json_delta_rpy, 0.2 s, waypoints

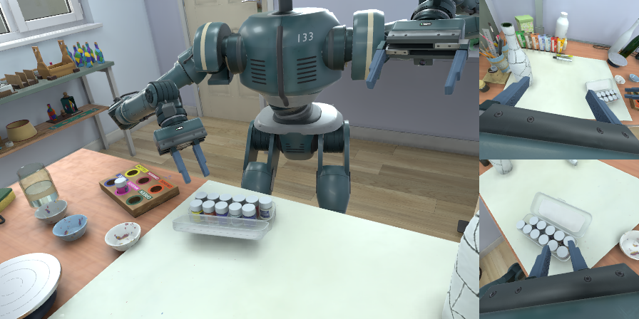R 441 -149 101, 48 47 -74, 69 -72 -1, 34. L 433 265 300, 79 -30 -53, -38 -93 -3, 110. Base. Camera 1052 171 501, -83 -29 -48, -27 96 -11

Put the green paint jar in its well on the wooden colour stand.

{"right": {"position": {"x": 3.3, "y": 29.5, "z": -14.4}, "rotation": {"roll": 1.4, "pitch": -2.0, "yaw": 2.0}}, "left": {"position": {"x": -0.1, "y": -0.1, "z": 0.1}}, "base": {"forward": -0.1, "left": 0.0, "turn_left": 0.0}}
